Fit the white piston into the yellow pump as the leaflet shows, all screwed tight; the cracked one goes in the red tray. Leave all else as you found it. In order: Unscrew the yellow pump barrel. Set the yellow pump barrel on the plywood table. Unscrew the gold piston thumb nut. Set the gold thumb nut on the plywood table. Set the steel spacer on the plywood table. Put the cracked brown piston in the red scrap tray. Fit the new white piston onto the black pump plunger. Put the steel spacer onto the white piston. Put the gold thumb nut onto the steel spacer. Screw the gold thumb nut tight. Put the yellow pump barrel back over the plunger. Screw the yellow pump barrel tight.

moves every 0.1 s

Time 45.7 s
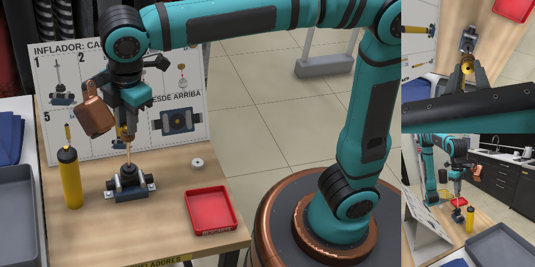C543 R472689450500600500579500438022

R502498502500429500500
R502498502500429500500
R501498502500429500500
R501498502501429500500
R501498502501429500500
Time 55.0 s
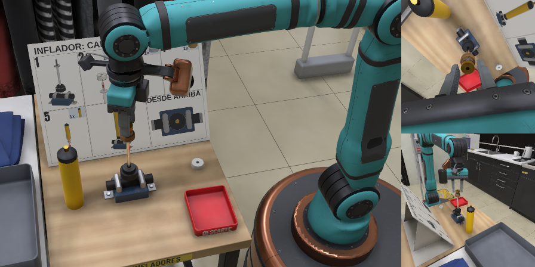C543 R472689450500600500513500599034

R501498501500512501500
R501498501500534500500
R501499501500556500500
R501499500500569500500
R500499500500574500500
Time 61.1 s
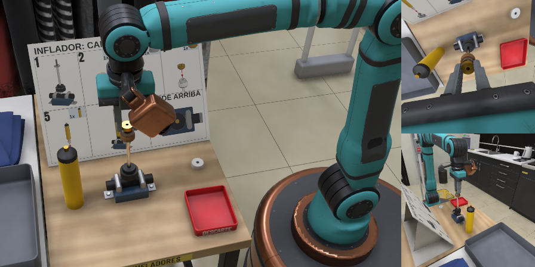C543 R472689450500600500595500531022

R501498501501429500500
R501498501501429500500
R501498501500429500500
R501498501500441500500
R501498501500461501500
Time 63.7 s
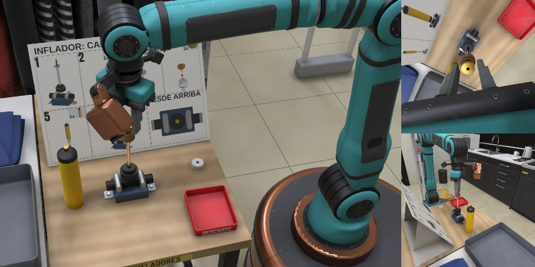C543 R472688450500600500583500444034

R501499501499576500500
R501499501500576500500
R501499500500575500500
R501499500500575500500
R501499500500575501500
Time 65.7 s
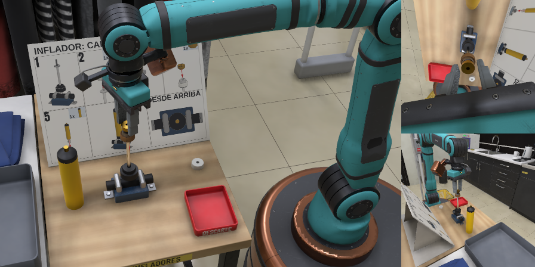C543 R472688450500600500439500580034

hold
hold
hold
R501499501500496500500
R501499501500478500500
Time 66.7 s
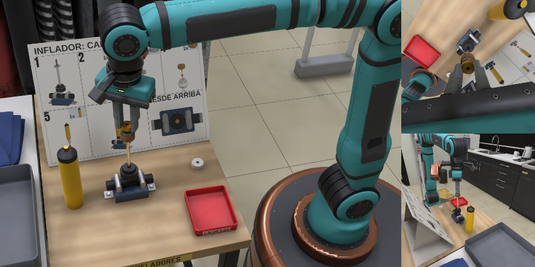C543 R472688450500600500402500519022

R501499501500431500500
R501499501500430500500
R501499501500430500500
R501499501500430501500
R501499501500431500500
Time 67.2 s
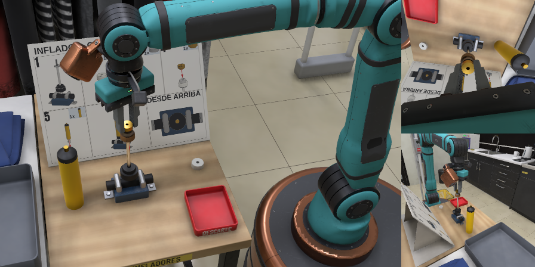C543 R472688450500600500428500431022

R502499501500431500500
R502499501500431500500
R502499501500431500500
R502499501500431500500
R502499501500431500500
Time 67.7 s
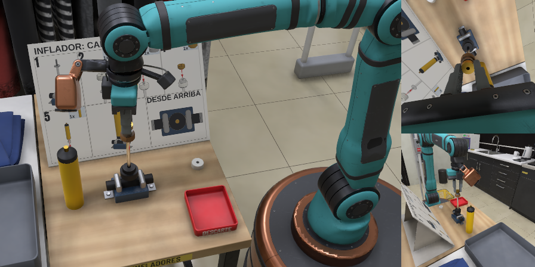C543 R472688450500600500515500401022

R502499501500430500500
R502499501500430500500
R502498501500430500500
R501497501500431500500
R501496501500431499500
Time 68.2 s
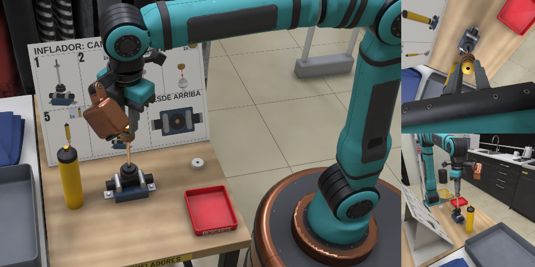C543 R472688450499600500590501455022

R501496501500434499500
R501496501500452499500
R501497501500473500500
hold
hold
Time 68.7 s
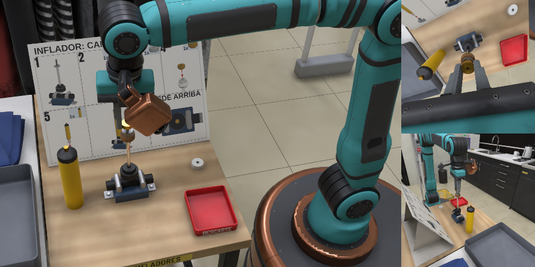C543 R472687451500600500599500515022

hold
hold
R499491495500499500500
R496486487500498500500
R490495470500496500500
R484513456500494500500
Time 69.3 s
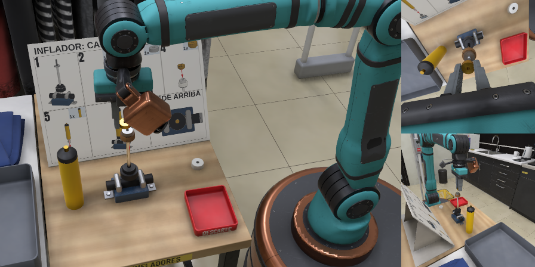C543 R471685447500600500599500517022

R481535447500493500500
R482550447500492500500
R485562455499491500500
R489570466499490500500
R492576476499490500500
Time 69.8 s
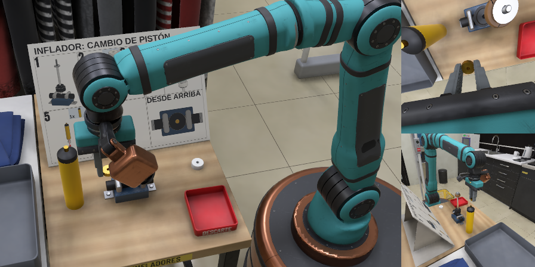C543 R464704428500600501596499528022

R495578484499491501500
R497572490499493501500
R499563495500494501500
R500548499
R501535500
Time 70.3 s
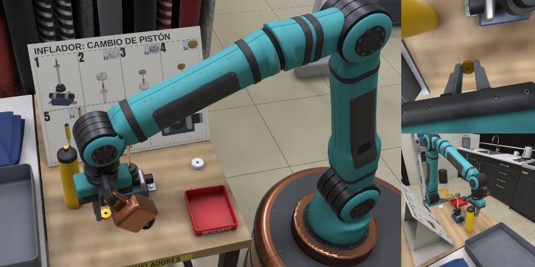C543 R462732423500600500593500537022

R501526501500499500500
R501519501
R501512501
hold
hold
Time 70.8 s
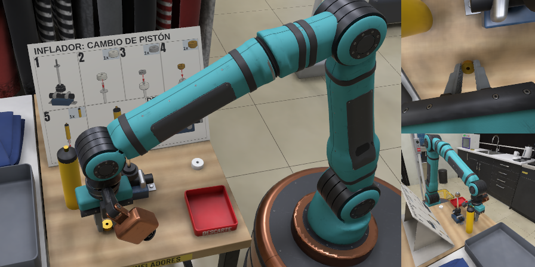C543 R462740423500600500592500538022

R501500501
hold
hold
R501499501
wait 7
R501498501500500500518
hold
hold
hold
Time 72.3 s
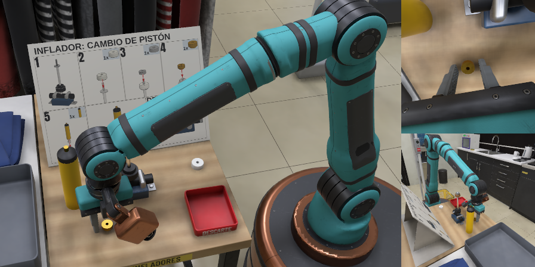C543 R462740423500600500592500538040

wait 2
R500489501
R500478501
R500461501
R501448501499500500500
R501435500498503499500
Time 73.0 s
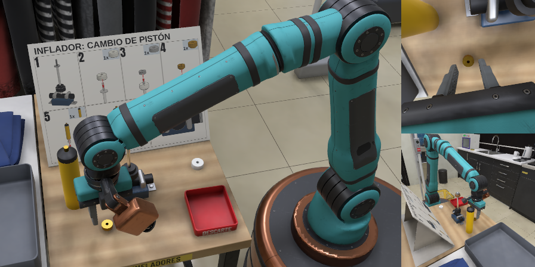C543 R462731423500600500592500538040

R502427500496509499500
R502427500491520498500
R503431501486531497500
R503438502482539497500
R503443503480542499500
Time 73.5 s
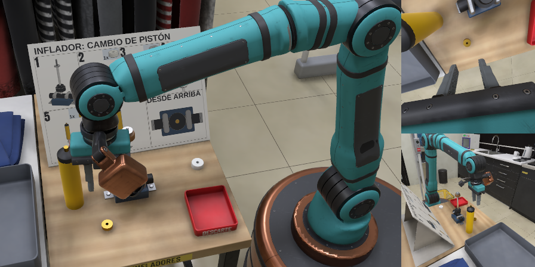C543 R463704423501599487599501511040

R503447507480543501500
R504450510480543504500
R504454516480544507500
R506459521481544509500
R509468530482544511500
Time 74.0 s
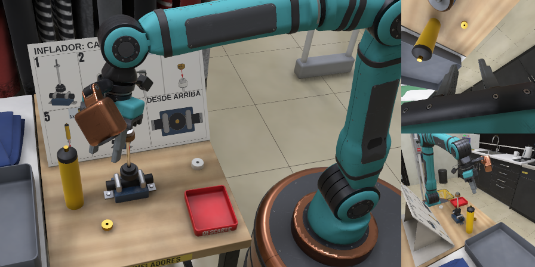C543 R464685427481592466588500453040

R512477537484543513500
R514488544486543515500
R516497547488542517500
R515508545491539516500
R513517539493534515500
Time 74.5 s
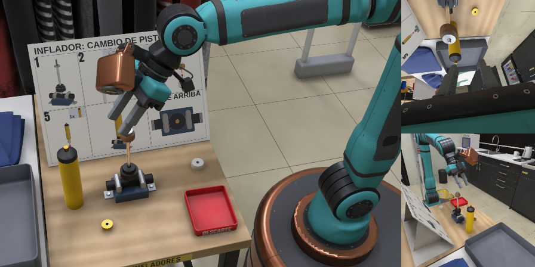C543 R469680443445578470547499412040

R508522527496525511500
R504523515498516508500
R502522506
R501519502
R502513501
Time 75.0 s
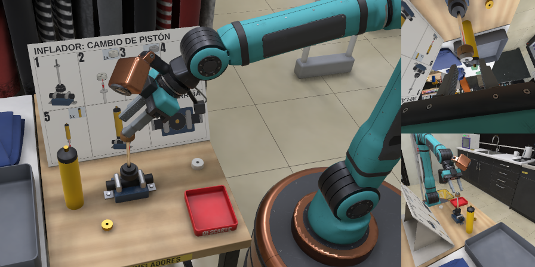C543 R470688450432571482525499403040

R501506501501500500460
hold
R501500500
hold
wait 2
R501490500
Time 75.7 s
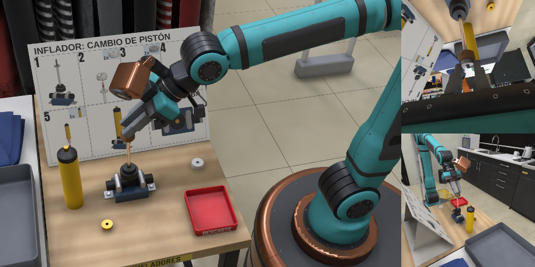C543 R471690450432571482525500403022

R502481499
R508475492
R515479483500498501500
R526498470500497501500
R533519461500495501500
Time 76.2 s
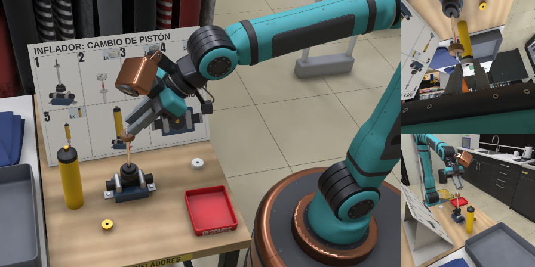C543 R475685444432571481527500404022

R535541458499494500500
R533555460499493500500
R527565467499493499500
R522571474500493499500
R516575482500493499500
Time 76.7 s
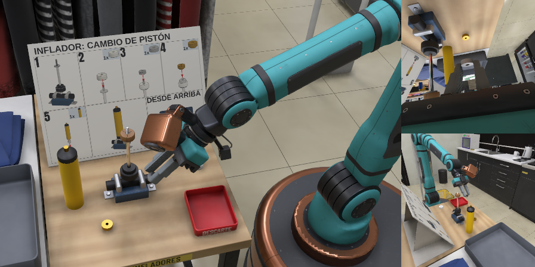C543 R486708430434571475535500406022

R512575488500493500500
R508569493499494500500
R505559496500495500500
R503544498
R502533499
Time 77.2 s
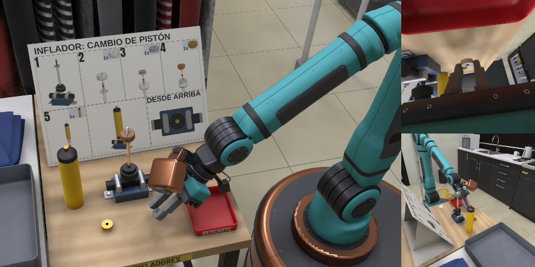C543 R488733428436571471542500409022

R501524500
R501518501
R501512501
hold
R501501500
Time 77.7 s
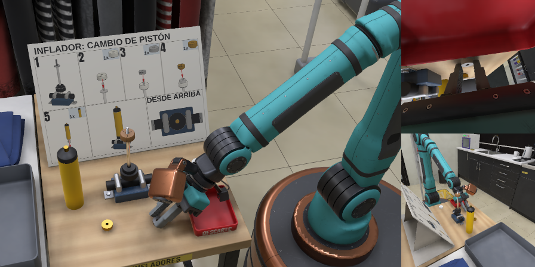C543 R489739428436571470542500409022

hold
hold
R501499500
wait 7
R501499500500500500520
hold
hold
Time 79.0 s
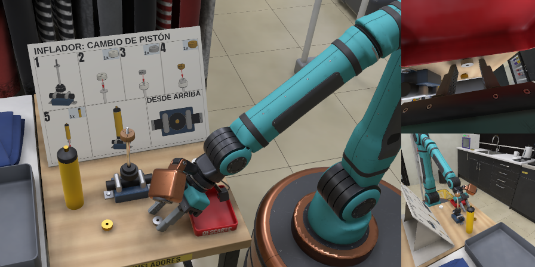C543 R489739428436571471542500409042

hold
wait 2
R501488500
R500477500500500500510
R500459501499501500500
R501447501499502500500
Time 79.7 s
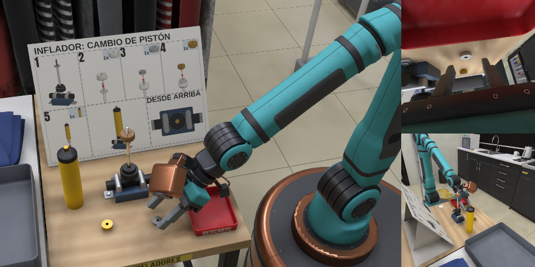C543 R488733427436571471542500409052

R500433502499504501500
R500423502500505501500
R497416505500506502500
R495414508500506502500
R489416515500506502500
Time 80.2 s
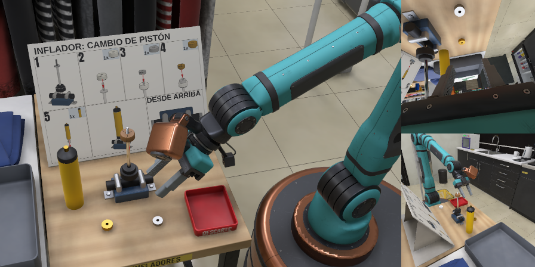C543 R488704429433570474536500407052

R483422523499507501500
R472440536499507501500
R463462548499506501500
R461490550500505502500
R465510545500504502500
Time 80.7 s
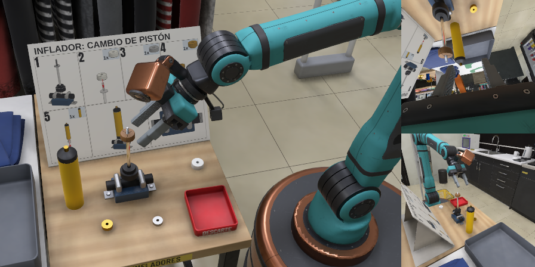C543 R477683442431569479528499404052

R477521531
R488525518501502501500
R496524507
R500521502
R501513500
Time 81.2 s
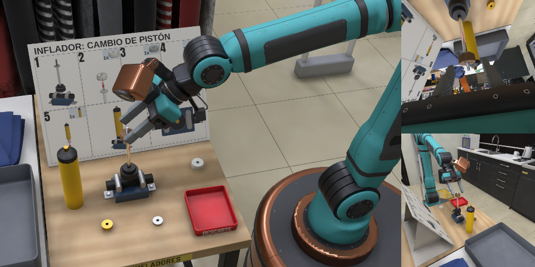C543 R471692450429568481526500403052

R501507500500501500460
R501502500500501500460
R501499500500500500460
R501499501500500500469
hold
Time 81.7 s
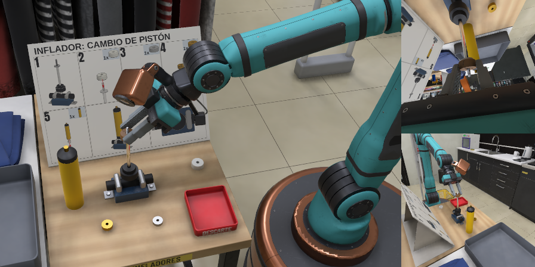C543 R471694450429568482525500403030

hold
R501488500
R501478500
R503467500
R508466498500499500500
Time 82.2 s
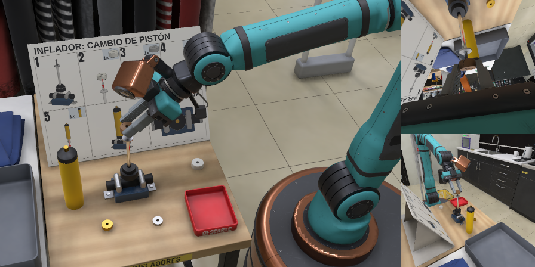C543 R471688450429568482525500403030

R525478493500497500500
R544495487500496499500
R561515482500494499500
R569529479500493498500
R571540479500491498500
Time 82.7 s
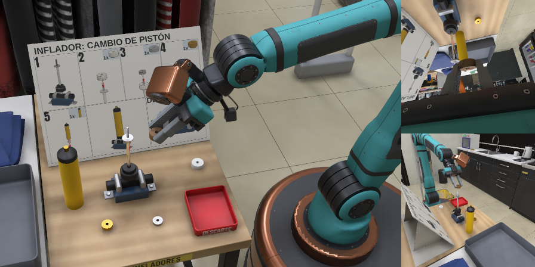C543 R489689444431569478531500405030

R570546479501491497500
R566552480501491497500
R561557481501491497500
R550562485501492497500
R539562488500493497500
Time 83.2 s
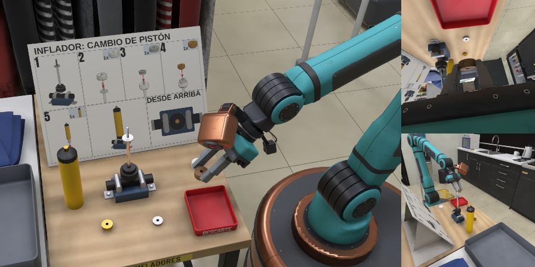C543 R513711437436571471542501409030

R525555492500494497500
R515542495
R507525498
hold
hold
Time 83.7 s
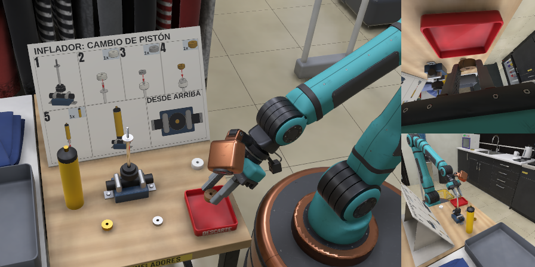C543 R518724435439573468546500411030

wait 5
R500500499
hold
hold
R501499500
hold
hold
R501511500
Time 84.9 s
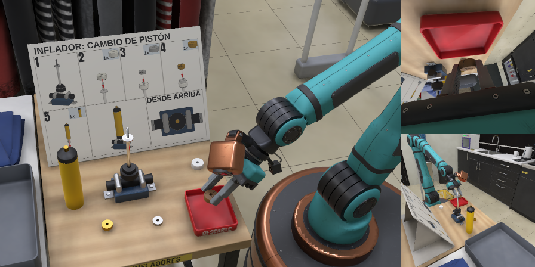C543 R518725435439573468546500411030

R501523500
R501530500
R501529500
R501525501
R501520501
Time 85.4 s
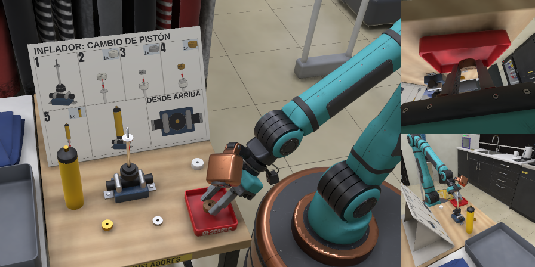C543 R518734435439573468546500411030

R501514501
R501507500
hold
hold
R501499500500500500500
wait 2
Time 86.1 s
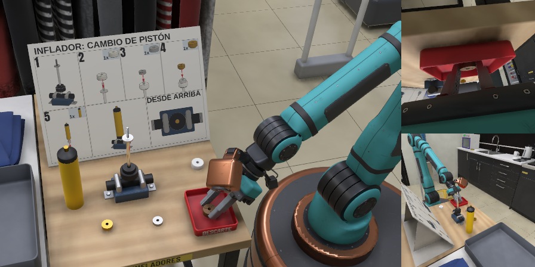C543 R518738435439572468546500411030

hold
R501499500500500500522
hold
hold
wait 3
R500490500501500500500
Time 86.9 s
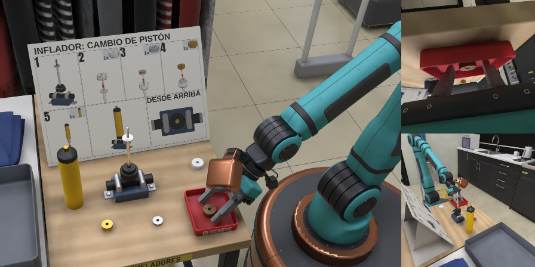C543 R518738435439572468546500411052

R500480500
R500468502501501500500
R500462507500503500500
R499460524500508500500
R496462543500512500500
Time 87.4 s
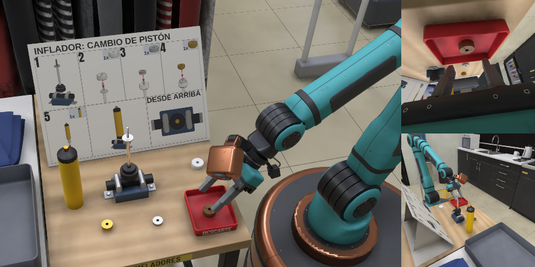C543 R518727437438573470543500410052

R494472562500516500500
R493482573500519500500
R493494574500519500500
R494500570501517500500
R495504556501513500500
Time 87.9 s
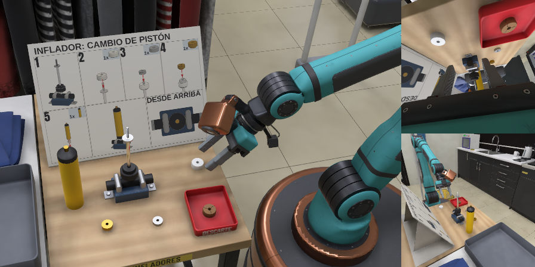C543 R515720463433573484522499403052

R497504543501509500500
R498503526
hold
hold
hold
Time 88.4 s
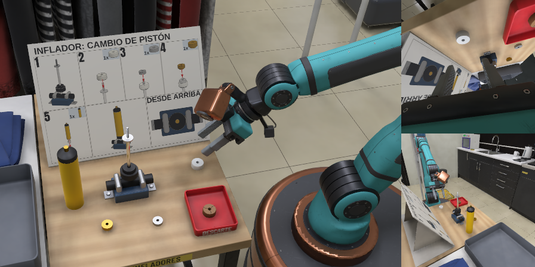C543 R514721474433573490515500401052

hold
hold
R497508500
R493518499
R490530499
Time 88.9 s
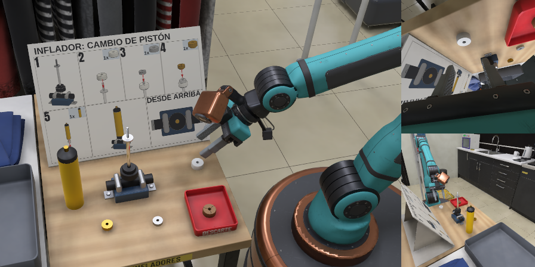C543 R513724474432573490515500401052

R491536499
R495534500
R498527500
R500521500
R500517500
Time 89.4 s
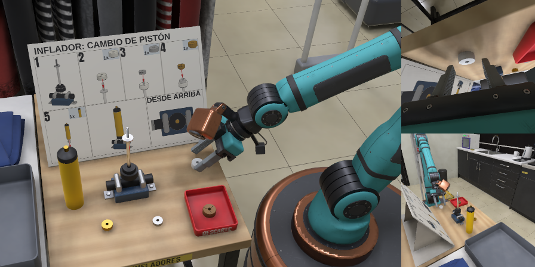C543 R511736474432573490515500401052

R501511500
hold
hold
hold
R501499500500500500460
R500499500500500500460
